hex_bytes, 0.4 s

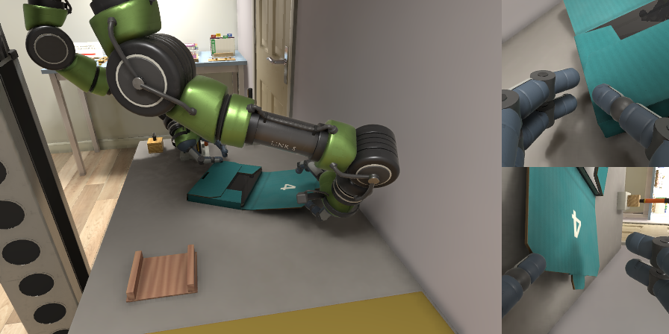R 120 371 599, -32 41 86, -15 -91 38, 63, tips 0 -41 146, 12 39 146, -12 40 146. L -97 413 854, 88 36 -32, -46 43 -78, 11, tips 0 14 145, 12 -13 147, -12 -13 147. Base. Camera 453, -1 47 88, 100 1 0

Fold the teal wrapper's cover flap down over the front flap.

8438D97DE7FE7F9805896800800800800800800800800800800800800800800800C7F800800800800800800800800800800800800
